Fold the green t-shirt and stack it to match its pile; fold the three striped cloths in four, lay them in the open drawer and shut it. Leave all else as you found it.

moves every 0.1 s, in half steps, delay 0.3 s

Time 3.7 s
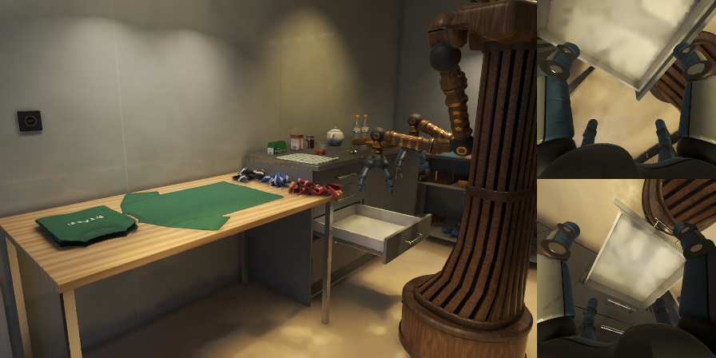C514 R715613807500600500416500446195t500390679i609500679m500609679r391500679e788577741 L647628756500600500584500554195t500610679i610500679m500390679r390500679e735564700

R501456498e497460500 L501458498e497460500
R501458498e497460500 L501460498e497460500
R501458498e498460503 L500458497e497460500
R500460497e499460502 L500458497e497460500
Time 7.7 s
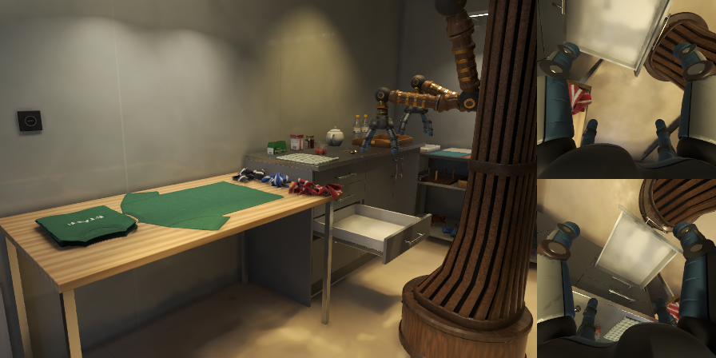C514 R715560807500600500416500446195t500390679i609500679m500609679r391500679e788522741 L651578751501600497594500534195t500610679i610500679m500390679r390500679e734511692

L503506478498528496500e484510471
L502504480498528496500e480510469
L499502480498530499500e478512469
L497502480498530499500e478512469
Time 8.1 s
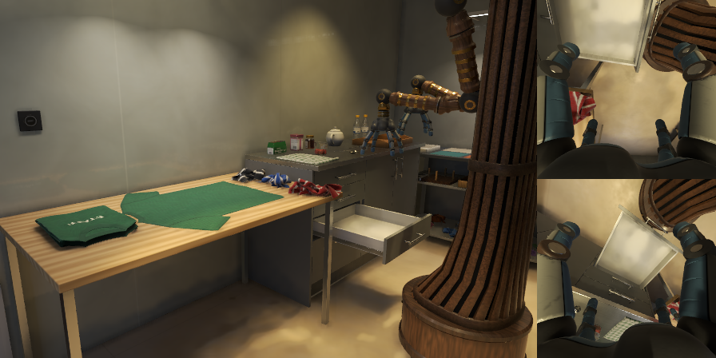C514 R715560807500600500416500446195t500390679i609500679m500609679r391500679e788522741 L652580746502600494599499515195t500610679i610500679m500390679r390500679e732513686

L496502482497532498500e475510473
L494500484497532498500e471510475
L495498487498532496500e471510475
L493496490500534497500e469510475
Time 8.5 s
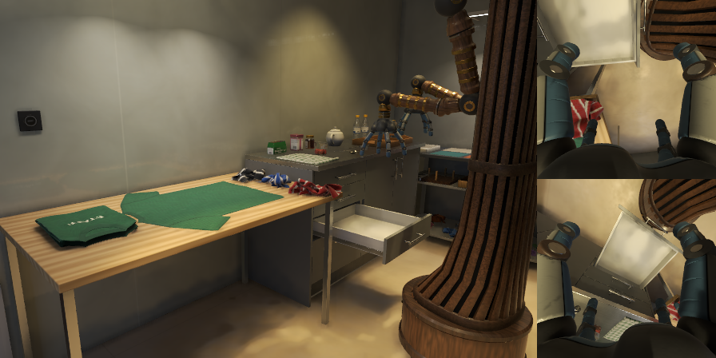C514 R715560807500600500416500446195t500390679i609500679m500609679r391500679e788522741 L651581742502600493600498491195t500610679i610500679m500390679r390500679e729515678

L491496491498534499500e467510477
L492494494500534497500e468510480
L489492495500536497500e466508483
L488490499500536497500e466508486
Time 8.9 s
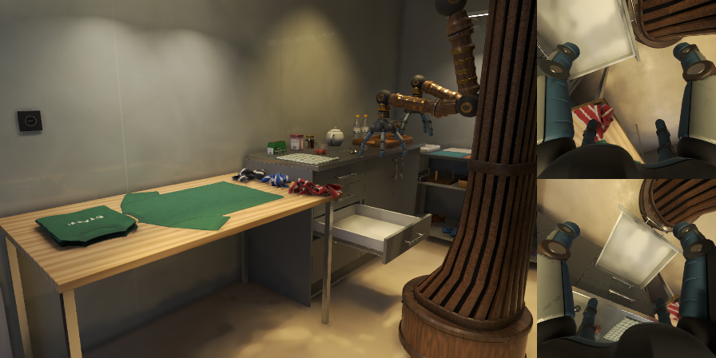C514 R715560807500600500416500446195t500390679i609500679m500609679r391500679e788522741 L650581739501600491594496466195t500610679i610500679m500390679r390500679e723517672

L489488505500534497500e464508489
L491488506501534498500e465508490
L490486507501534498500e467506491
L490484510501534498500e465506495
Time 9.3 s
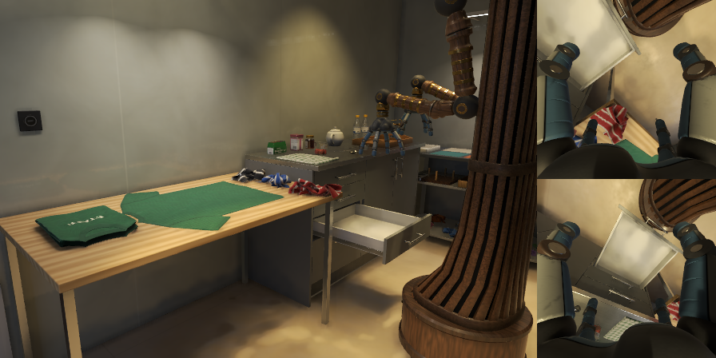C514 R715560807500600500416500446195t500390679i609500679m500609679r391500679e788522741 L647579739500600490580494441195t500610679i610500679m500390679r390500679e716519668

L494484513501534498500e465504497
L494484515501534498500e467504501
L494484518501532498500e468504504
L494484518502532497500e469504505
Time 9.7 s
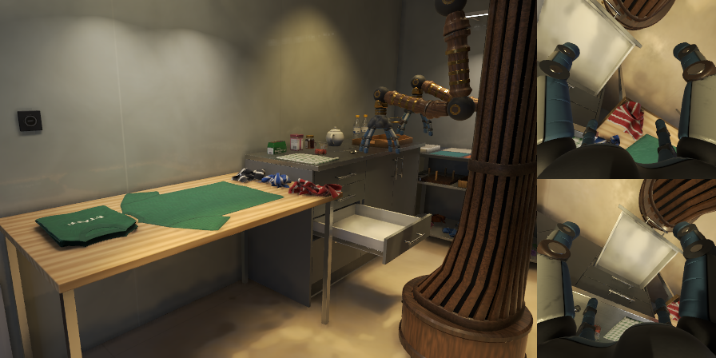C514 R715560807500600500416500446195t500390679i609500679m500609679r391500679e788522741 L645576741499600491561494421195t500610679i610500679m500390679r390500679e709520666

L496482519502530497500e474504506
L501482520503530500500e475504507
R502498497 L502482521503530500500e475504507
L502482521504528498500e476502510
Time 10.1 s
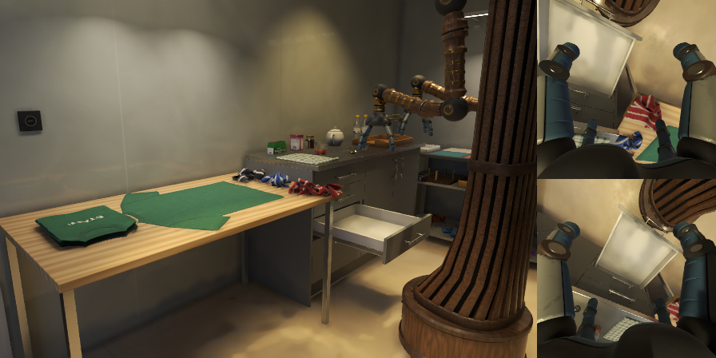C514 R715560807500600500416500446195t500390679i609500679m500609679r391500679e788522741 L643573745498600492539494408195t500610679i610500679m500390679r390500679e702521666

L503482520502524497500e480500511
L503484520501524498500e482502512
L505484521503524500500e483502510
L507484517504522498500e486502510
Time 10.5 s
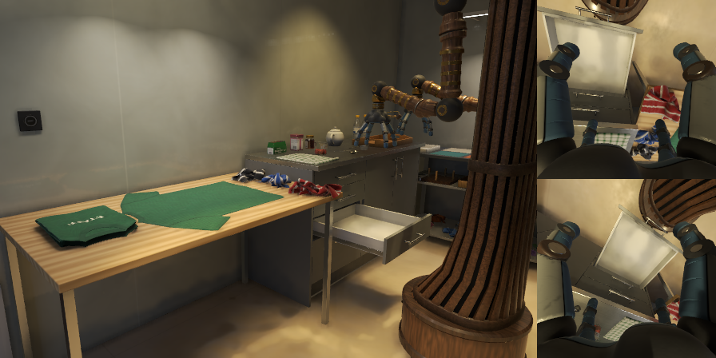C514 R715560807500600500416500446195t500390679i609500679m500609679r391500679e788522741 L643569750498600495516495401195t500610679i610500679m500390679r390500679e697522667

L506486516504518498500e487500511
L506486516503516500500e487500511
L507488515501516498500e487500511
L506490512501514498500
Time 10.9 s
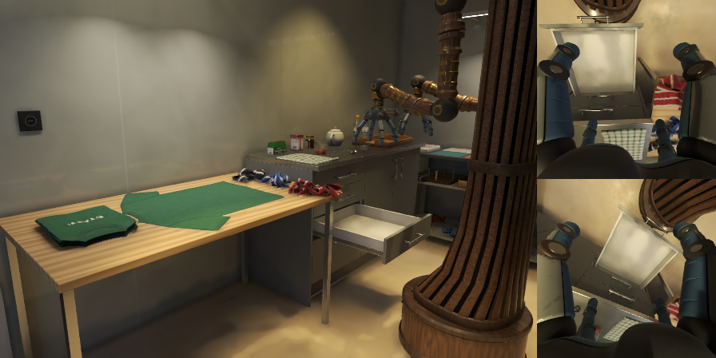C514 R715560807500600500416500446195t500390679i609500679m500609679r391500679e788522741 L644566755499600497498497400195t500610679i610500679m500390679r390500679e694522669

L506490509503512500500
L507492507503510500500
L505494506501508498500
L503494502500506500500
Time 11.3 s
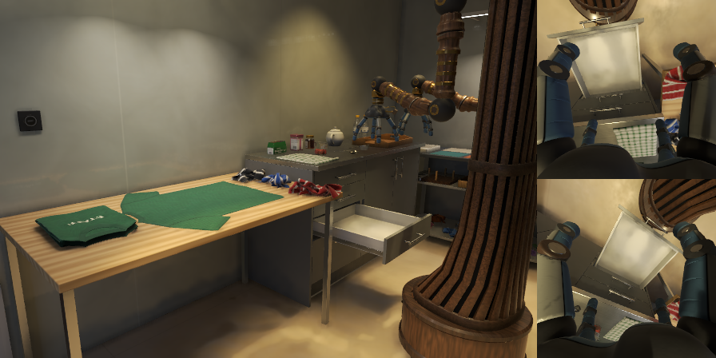C514 R715560807500600500416500446195t500390679i609500679m500609679r391500679e788522741 L645563759500600499486499401195t500610679i610500679m500390679r390500679e692522671

L502496501
hold
hold
L501498498
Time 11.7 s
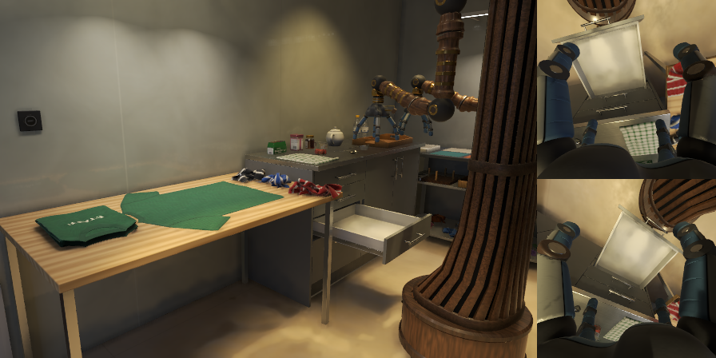C514 R715560807500600500416500446195t500390679i609500679m500609679r391500679e788522741 L646562760500600500479500402195t500610679i610500679m500390679r390500679e691522672

hold
hold
L504496498
hold
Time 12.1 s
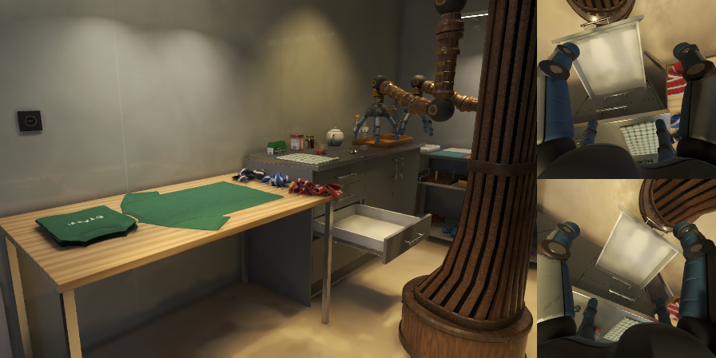C514 R715560807500600500416500446195t500390679i609500679m500609679r391500679e788522741 L646562761500600500479500402195t500610679i610500679m500390679r390500679e691522672

hold
R501498498500504500500
R501498498500528500500
R501500498500556500500
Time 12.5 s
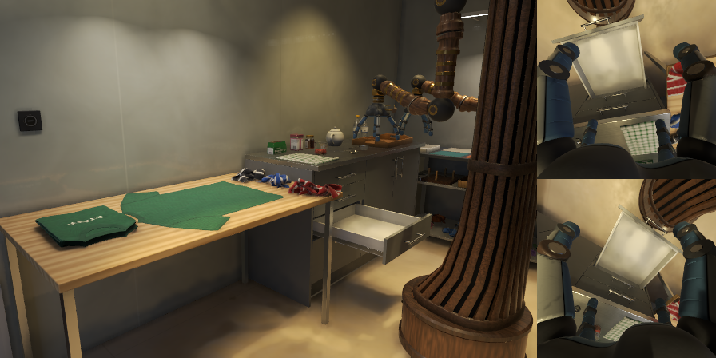C514 R715560807500600500416500446195t500390679i609500679m500609679r391500679e788522741 L646562761500600500479500402195t500610679i610500679m500390679r390500679e691522672

R501500498502566501500
R501498498502566501500
R501498498500566500500
R501498498500562500500
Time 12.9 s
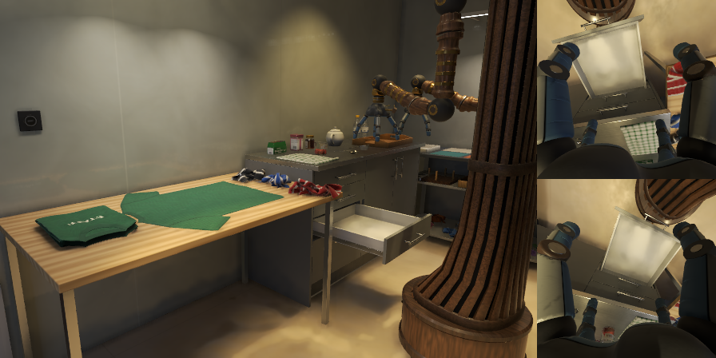C514 R715560807500600500406500466195t500390679i609500679m500609679r391500679e788522741 L646562761500600500479500402195t500610679i610500679m500390679r390500679e691522672

R503500500500538500500
hold
hold
hold
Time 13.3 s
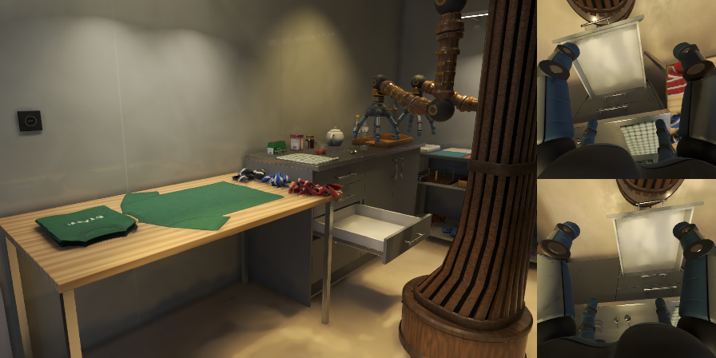C514 R715560807500600500401500517195t500390679i609500679m500609679r391500679e788522740 L646562761500600500479500402195t500610679i610500679m500390679r390500679e691522672

hold
hold
R502496497
hold
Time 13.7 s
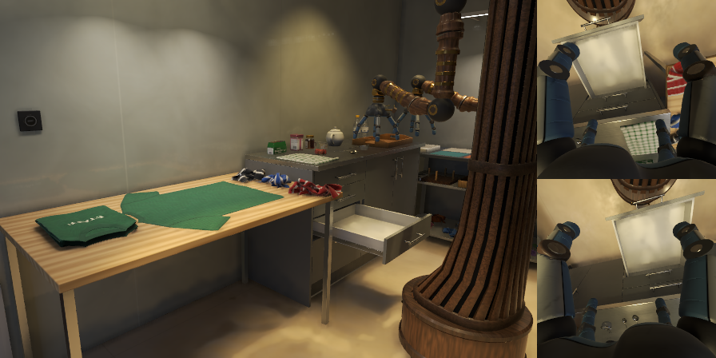C514 R715560807500600500402500522195t500390679i609500679m500609679r391500679e788522740 L646562761500600500479500402195t500610679i610500679m500390679r390500679e691522672

hold
R502500497
hold
hold
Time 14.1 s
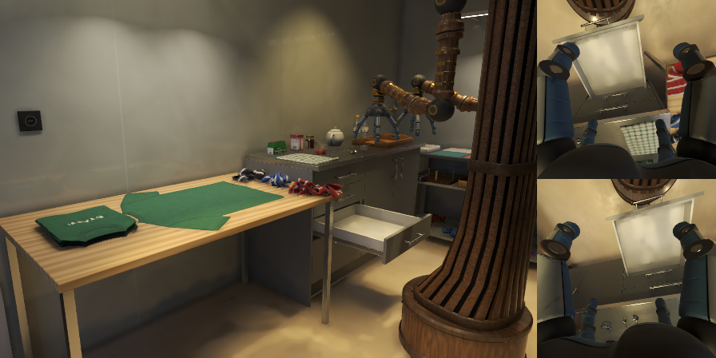C514 R715560807500600500402500521195t500390679i609500679m500609679r391500679e788522740 L646562761500600500479500402195t500610679i610500679m500390679r390500679e691522672

B499504501
B498511504
B496520506
B494528508
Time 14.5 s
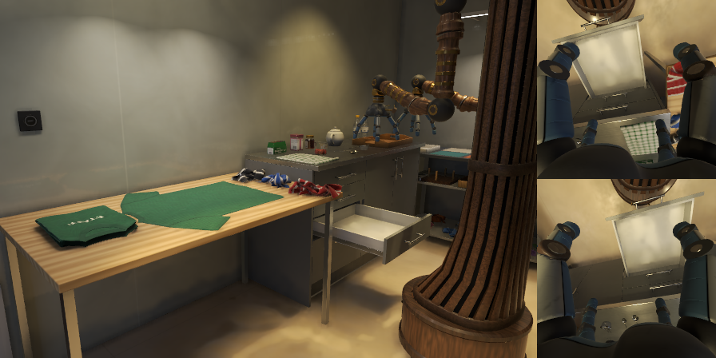C514 R715560807500600500402500521195t500390679i609500679m500609679r391500679e789522740 L646562761500600500479500402195t500610679i610500679m500390679r390500679e691522672

B492535510
L496500492 B491541513
B490547515
B488552516
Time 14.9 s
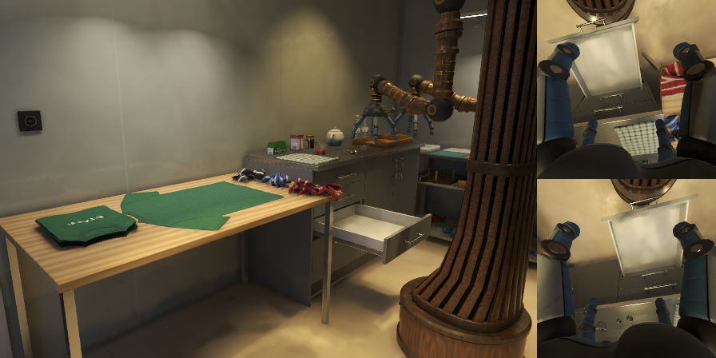C514 R708560801500600500402500520195t500390679i609500679m500609679r391500679e782522735 L640562754499600499480499402195t500610679i610500679m500390679r390500679e686522665

B487555517
B487558518
B487560519
B486561519
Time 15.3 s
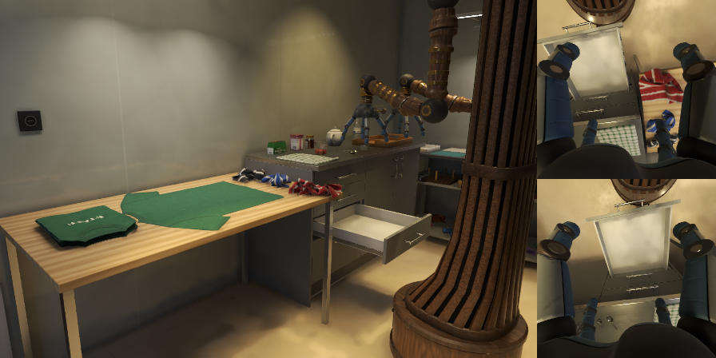C514 R688560784500600500401500515195t500390679i609500679m500609679r391500679e765522721 L622562733500600500485499401195t500610679i610500679m500390679r390500679e672522647

B486561519
B487560518
B487558518
B488554517
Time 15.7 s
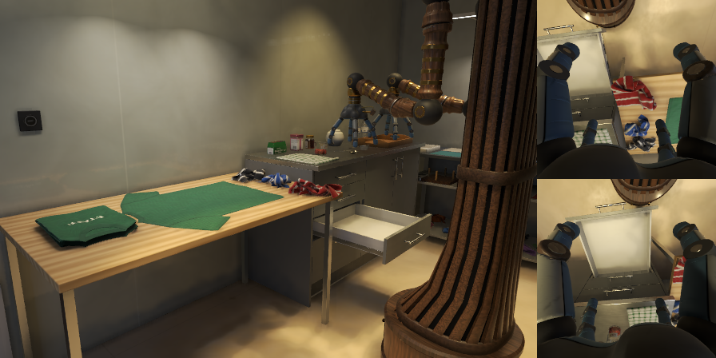C514 R663560760500600500400500510195t500390679i609500679m500609679r391500679e744522702 L600562706500600500491500400195t500610679i610500679m500390679r390500679e655522623

B489550516
B490545514
B491539512
B493532510
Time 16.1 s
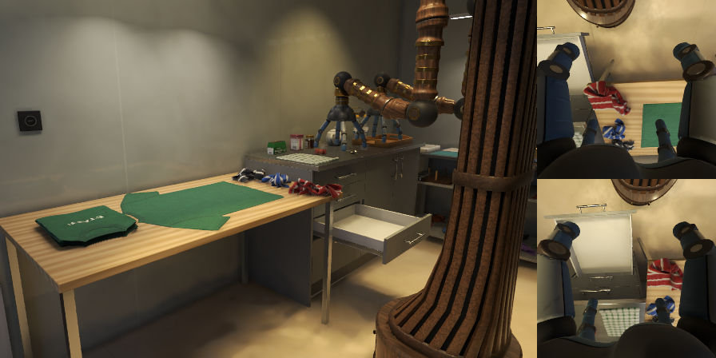C514 R641560735500600500400500504195t500390679i609500679m500609679r391500679e725522683 L581562678500600500496500400195t500610679i610500679m500390679r390500679e641522598

B495525508
B496517505
B498509503
B500504501
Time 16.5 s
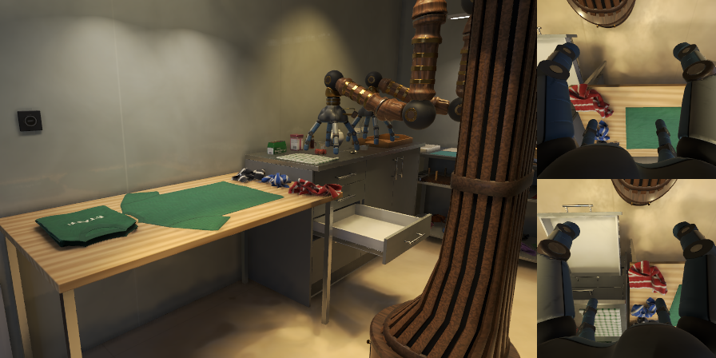C514 R626560718500600500400500500195t500390679i609500679m500609679r391500679e712522669 L568562658500600500500500400195t500610679i610500679m500390679r390500679e631522581

B501505500
B502509499
B504515500
B506521500
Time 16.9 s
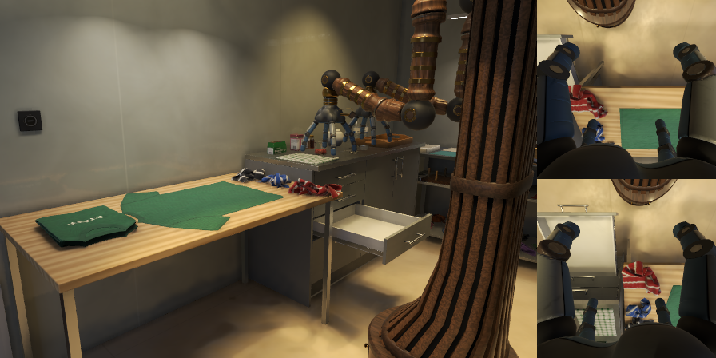C514 R622560713500600500400500499195t500390679i609500679m500609679r391500679e708522665 L565562652500600500501500400195t500610679i610500679m500390679r390500679e629522576

B507527500
B508532500
B509536499
B510540499
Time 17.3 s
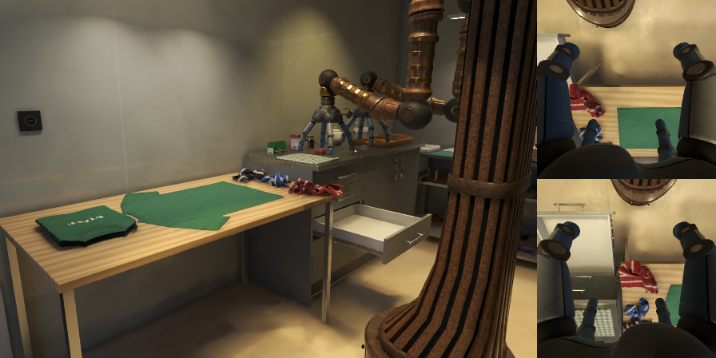C514 R618560711500600500400500499195t500390679i609500679m500609679r391500679e703522661 L560562650500600499501499400195t500610679i610500679m500390679r390500679e623522573

B511544500
B512547500
B513551499
B514555499
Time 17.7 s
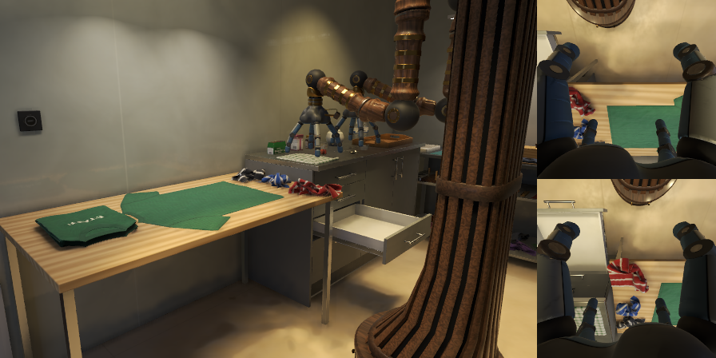C514 R603560702500600500400500499195t500390679i609500679m500609679r391500679e689522653 L546562641500600500501500400195t500610679i610500679m500390679r390500679e609522565

B514557500
R498498496 B515559500
B516562499
B516563499
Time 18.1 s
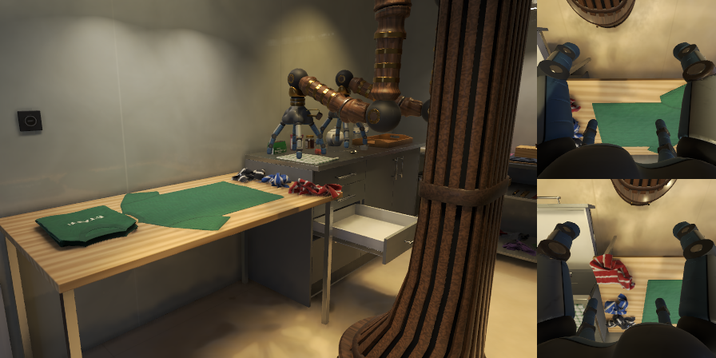C514 R583560690500600500400500499195t500390679i609500679m500609679r391500679e669522641 L526562630500600499501499400195t500610679i610500679m500390679r390500679e589522553

B516563499
B516564500
B516565500
B516564499
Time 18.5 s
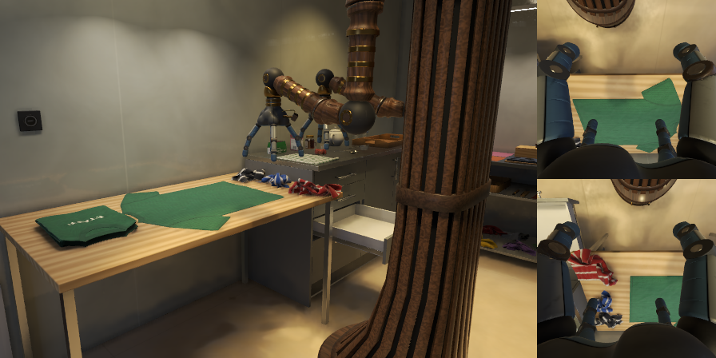C514 R562560677500600500400500500195t500390679i609500679m500609679r391500679e645522626 L505562617500600500501500400195t500610679i610500679m500390679r390500679e565522538

B516563499
B516561499
B515559499
B514557500
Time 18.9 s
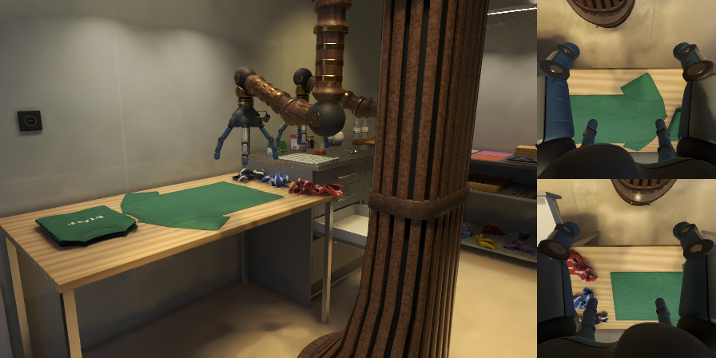C514 R537560662500600500400500500195t500390679i609500679m500609679r391500679e619522611 L479562602500600500501500400195t500610679i610500679m500390679r390500679e539522523

B514555500
B513552499
B512549499
B511545500
